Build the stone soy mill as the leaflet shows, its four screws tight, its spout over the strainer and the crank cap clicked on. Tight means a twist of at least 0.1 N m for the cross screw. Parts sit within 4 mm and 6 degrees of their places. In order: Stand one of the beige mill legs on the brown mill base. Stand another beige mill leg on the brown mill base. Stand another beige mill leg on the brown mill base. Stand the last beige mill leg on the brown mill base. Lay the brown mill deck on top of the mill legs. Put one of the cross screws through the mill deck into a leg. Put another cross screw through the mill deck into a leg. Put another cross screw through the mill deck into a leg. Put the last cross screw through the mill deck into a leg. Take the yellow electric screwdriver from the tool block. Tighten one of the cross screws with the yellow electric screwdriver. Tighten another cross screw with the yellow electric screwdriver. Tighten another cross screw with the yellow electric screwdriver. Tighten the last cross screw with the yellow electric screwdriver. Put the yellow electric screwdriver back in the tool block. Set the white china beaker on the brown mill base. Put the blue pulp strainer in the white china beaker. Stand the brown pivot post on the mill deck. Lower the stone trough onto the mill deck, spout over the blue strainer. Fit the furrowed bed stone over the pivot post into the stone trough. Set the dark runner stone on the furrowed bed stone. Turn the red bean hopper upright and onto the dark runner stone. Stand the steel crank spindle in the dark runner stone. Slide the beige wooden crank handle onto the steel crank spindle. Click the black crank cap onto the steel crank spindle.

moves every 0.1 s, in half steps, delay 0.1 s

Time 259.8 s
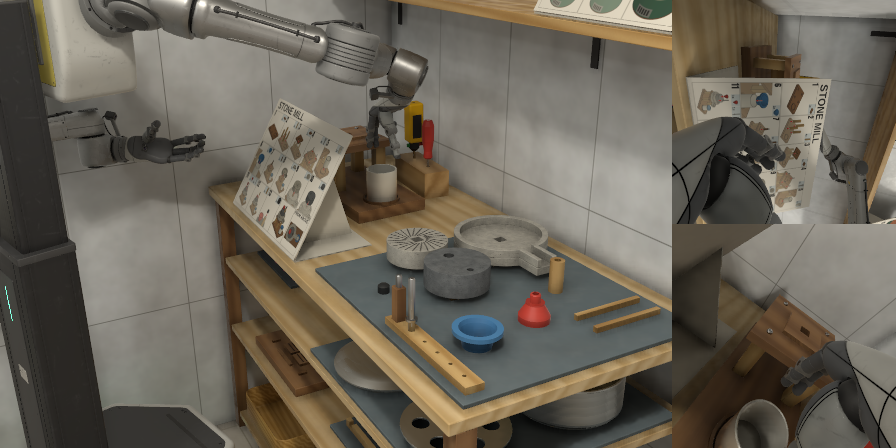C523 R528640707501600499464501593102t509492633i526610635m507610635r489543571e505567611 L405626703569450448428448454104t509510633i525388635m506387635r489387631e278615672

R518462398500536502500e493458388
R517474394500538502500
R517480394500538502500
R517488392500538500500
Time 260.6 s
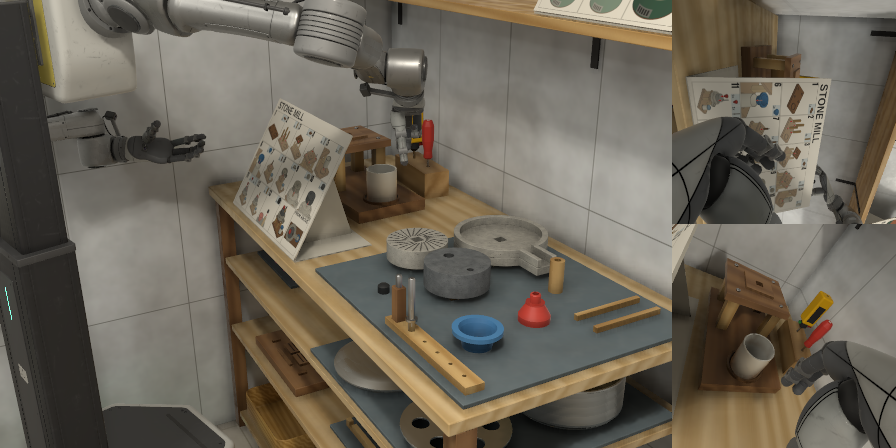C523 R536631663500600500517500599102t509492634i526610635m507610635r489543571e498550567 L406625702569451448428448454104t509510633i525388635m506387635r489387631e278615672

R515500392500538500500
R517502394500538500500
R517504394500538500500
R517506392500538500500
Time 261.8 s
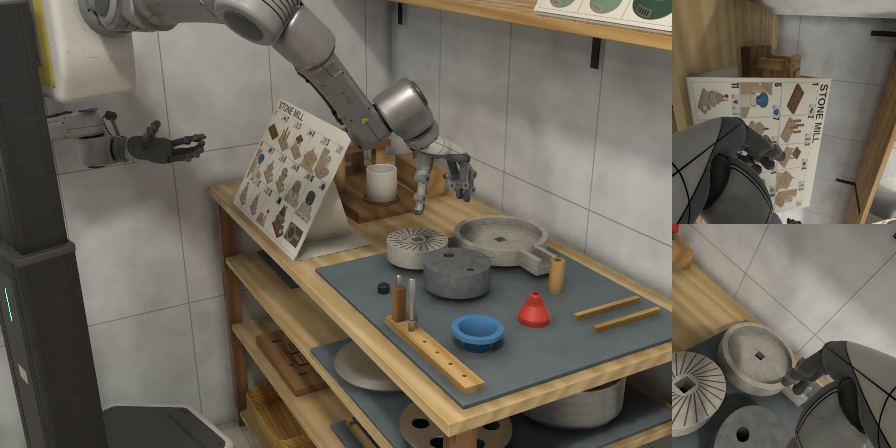C523 R549636592500600500586500550102t509492634i526610635m507610635r489543571e472534535 L405625702569451448428448454104t509510633i525388635m506387635r489387631e278615673

R517520394498538500500
R517522394498536500500
R517526396498536498500
R515532396498536498500
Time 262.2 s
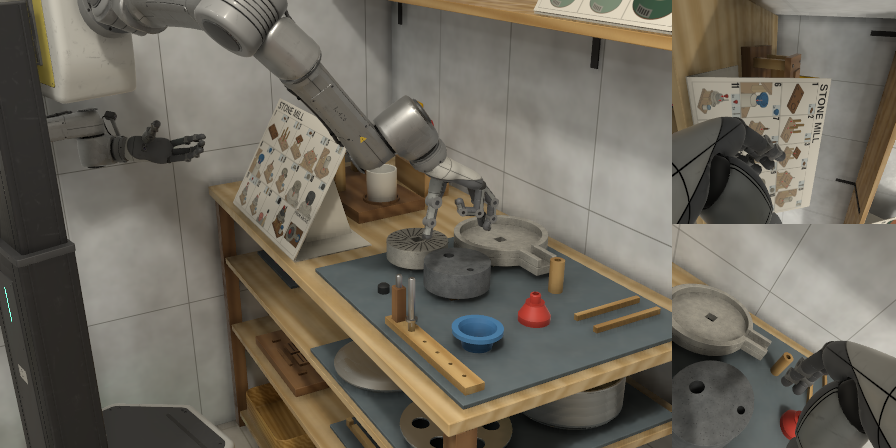C523 R553641570500600500597500526102t509492634i526610635m507610635r489543571e466538530 L405625702569451448428448454104t509510633i525388635m506387635r489387631e278615673

R516538400500536500500e485544489
R516546404500536500500e490550495
R515556412498532498500e492564499
R510568431498526498500e490578503
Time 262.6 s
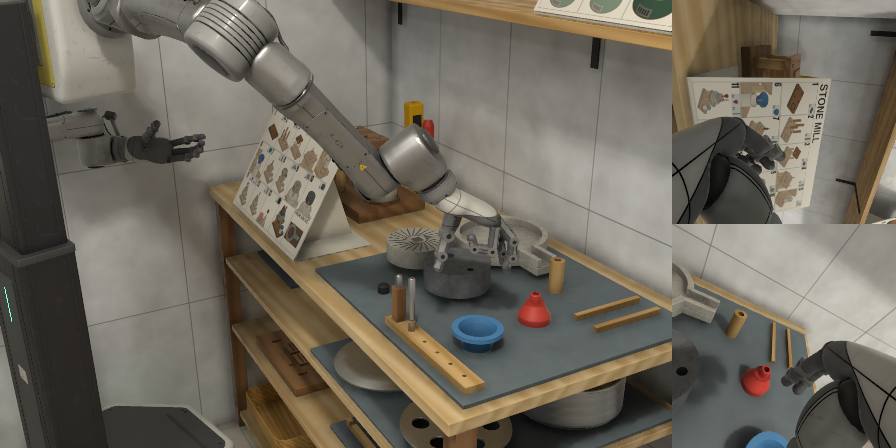C523 R556651549499600501600501501102t509492634i526610635m507610635r489543571e463548528 L405625702570451448428448454104t509510633i525388635m506387635r489387631e278615673

R508572451498518498500
R504566476498510498500
R501550494
R498528502498502500500
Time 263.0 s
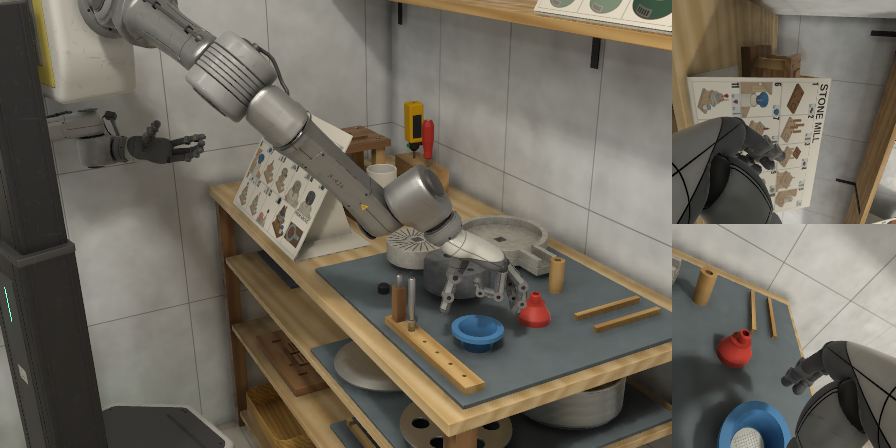C523 R558663542500600501600500492102t509492634i526610635m507610635r489543571e462560530 L405625702570451448428448454104t509510633i525388635m506387635r489387631e278615673

hold
hold
hold
R498512502
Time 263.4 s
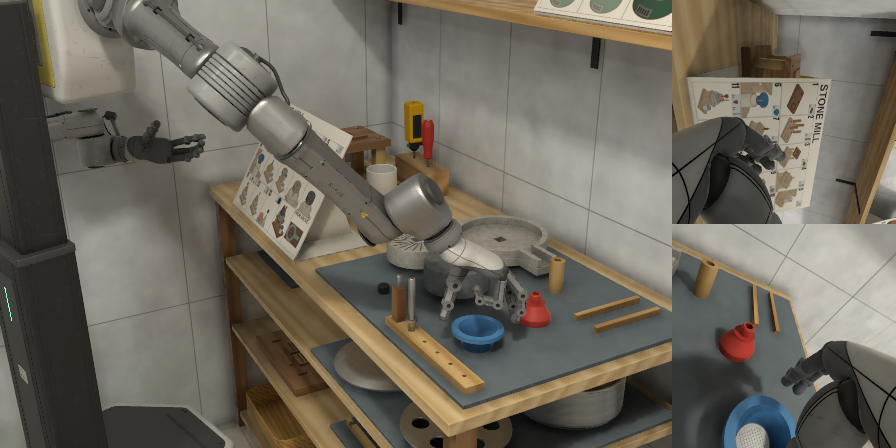C523 R558666542500600500600500491102t509492634i526610635m507610635r489543571e462564531 L405625702570451448428448454104t509510633i525388635m506387635r489387631e278615673

R498528504t500502500i500498500m500499500
R498532504t501505500i500495500m500495500
R500524504i500495500
R498514500500500498500t501504500i500496500m500495500
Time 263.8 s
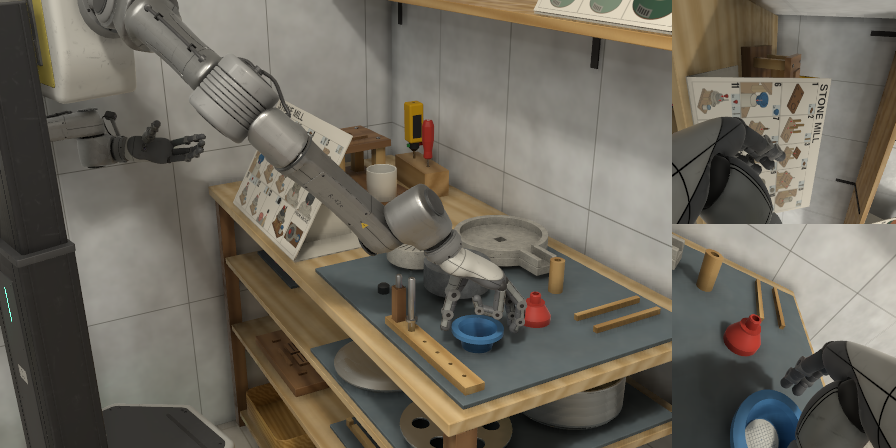C523 R558671542499600500600500491095t510496634i526606636m507607635r489543571e462568532 L405625702570451448428448454104t509510633i525388635m506387635r489387631e278615673

R498506500t501504500i500496500m500495500
Rt501505500i500496500m500495500
Rt501505500i500496500m500495500
Rt501505500i500496500m500495500
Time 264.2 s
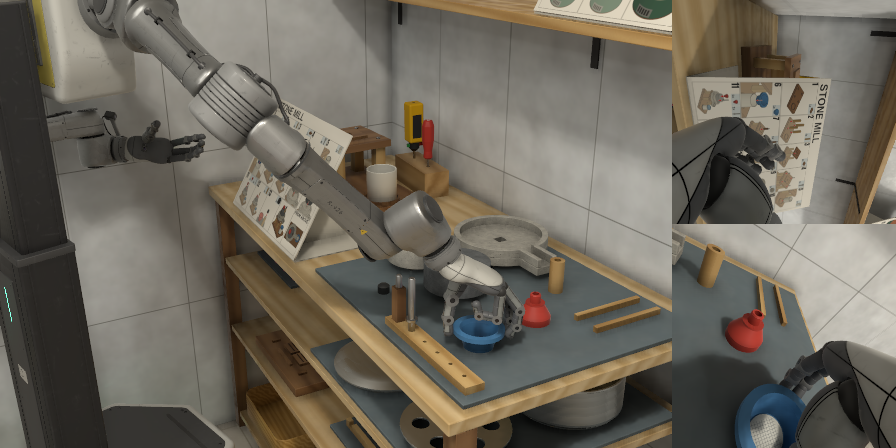C523 R558673542500600500600500491083t510501633i526600635m507600635r489543571e461571533 L405625702570451448428448454104t509510633i525388635m506387635r489387631e278615673

Rt500502500i500499500m500499500
Rt500508501i500498500m500498500r500500499
Rt501514501i500495501m500495500r500500497
Rt501517501i499493501m500493500
Rt500515501r500500497
R498492502t500515500i499492500m500492499r500500497
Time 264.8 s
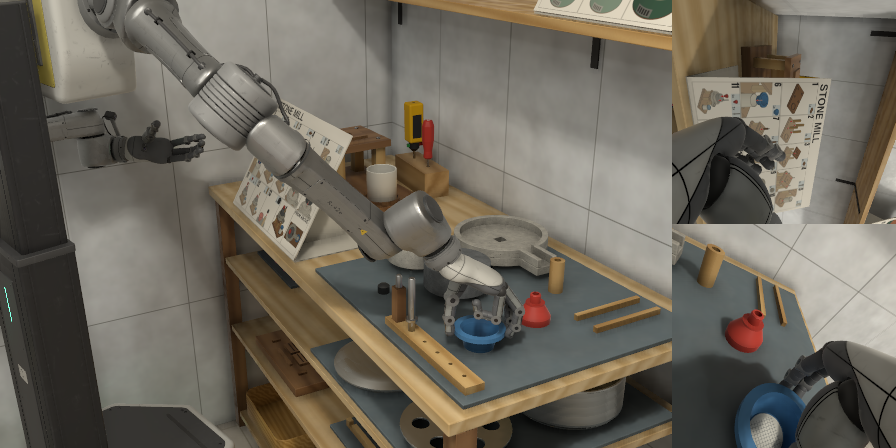C523 R558673542500600500600500491081t511503634i526601636m507600635r489543569e461571533 L405625702569451448428448454104t509510633i525388635m506387635r489387631e278615673

R496470504500498500500t500515500r500500497
R495444508500496500500t500515500r500500497
R488422525500492500500t500515500r500501497
R482412544500486500500t500516500m500493500r500501497
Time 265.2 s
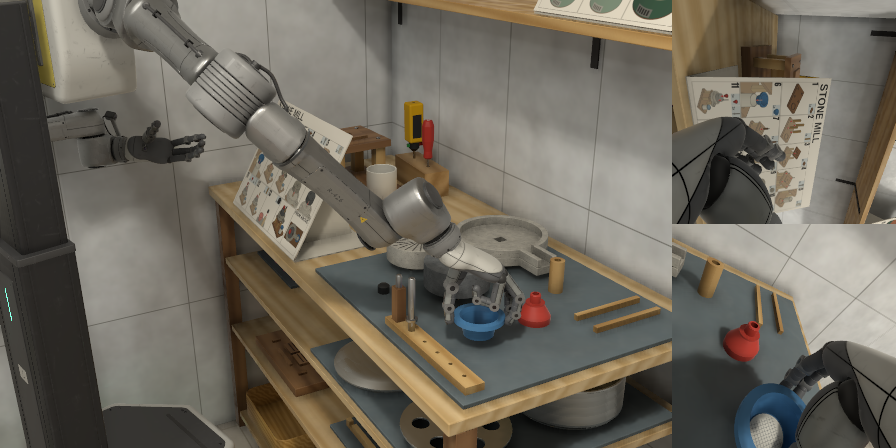C523 R557663544501600500600499494081t511502634i526600635m507600635r489544564e461562530 L406625702569451448428448454104t509510633i525388635m506387635r489387631e278615673

R479416566500478500500t500516500r500501497
R481428582502472502500t500515500
R482440594502468502500t500515500r500501498
R482448602500466502500t500515500
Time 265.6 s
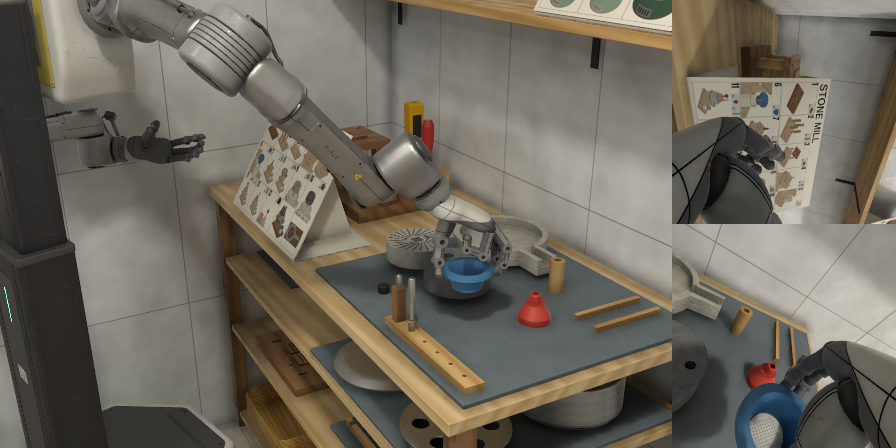C523 R554649558501600500600499510081t511503634i526600635m507600635r489545562e461550528 L405625702569450448428448454104t509510633i525388635m506387635r489387631e278615673

R485456606500464502500t500515500r499502499
R485462608502464502500t500515500
R485468610502464500500t500515500
R485470610502462500500t500515500
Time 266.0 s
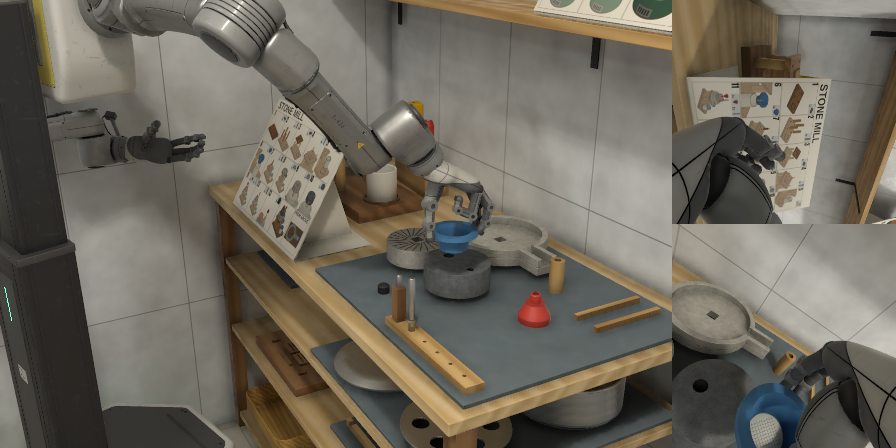C523 R551641579500600500594500534081t511503634i526600635m507600635r489547560e466540530 L405625702570451448428448454104t509510633i525388635m506387635r489387631e278615673

R487474609500462502500t500515500
R487478611500462502500t500515500
R487480611502462500500t500515500
R485482612502462500500t500515500
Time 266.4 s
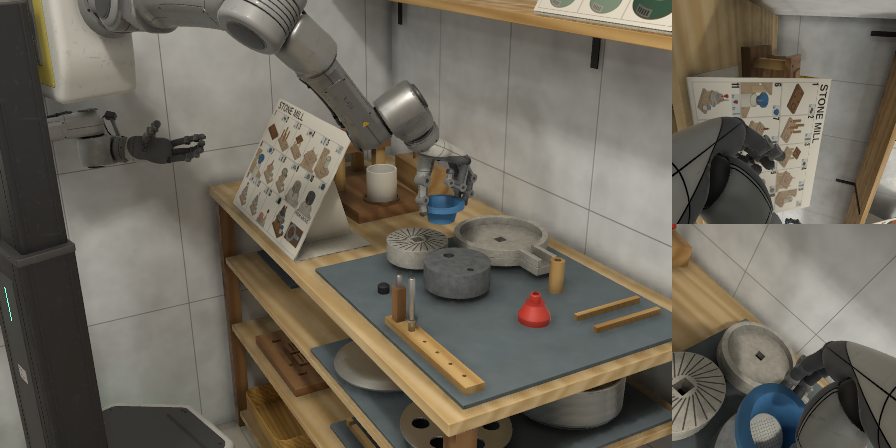C523 R548637603500600499581500559081t511503634i526600635m507600635r488547560e474537537 L405625702570451448428448454104t509510633i525388635m506387635r489387631e278615673

R483484612500462500500t500515500
R483486612500462500500t499515500
R483488610502462500500t499515500
R483490610502462500500t499515500
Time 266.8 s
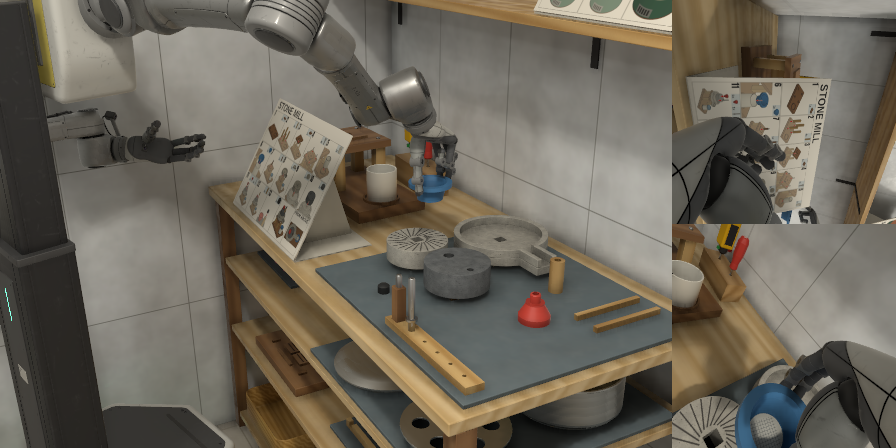C523 R545634629500600500559500581081t511503634i526600635m507600635r488547560e485541547 L406625702570451448428448454104t509510633i525388635m506387635r489387631e278615673

R481492610500462500500t499515500e545518556
R481492608500462500500t499515500
R481494608500462500500t499515500
R479496606500462500500t499515500
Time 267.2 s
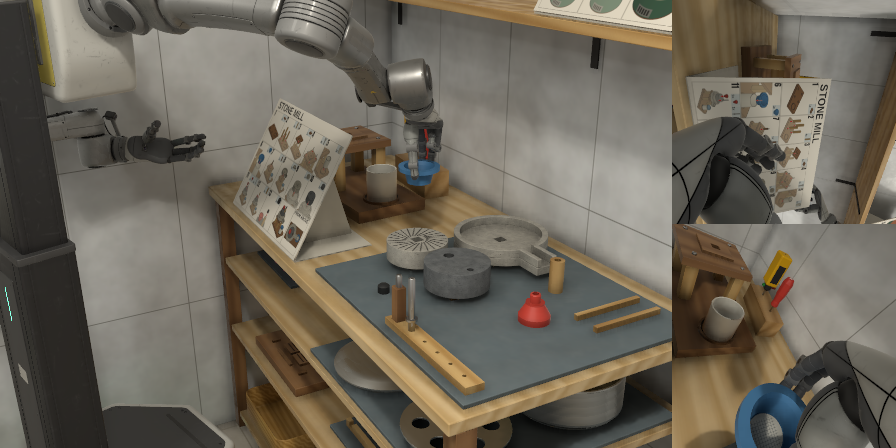C523 R542634651500600500534500594081t511503634i526600635m507600635r488547560e494545560 L406625702570451448428448454104t509510633i525388635m506387635r489387631e278615673

R477498608500462500500t499515500
R477500606500462500500t499515500
R475502604500462500500t499515500
R475502604502462500500t499515500
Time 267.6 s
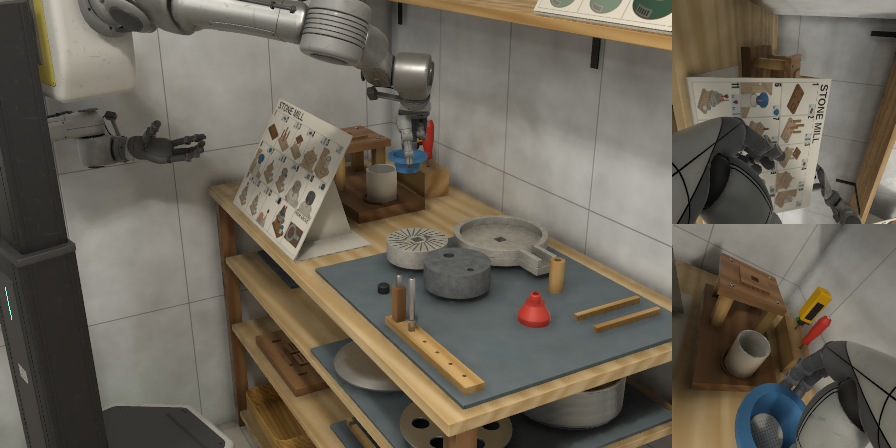C523 R538634674500600500507500600081t511503634i526600635m507600635r488547560e501552576 L406625702570451448428448454104t509510633i525388635m506387635r489387631e278615672

R473504605502462498500t499515500
R472508603500462498500t499515500
R470512601500462500500t499515500
R468514601500462500500t499515500e511530609
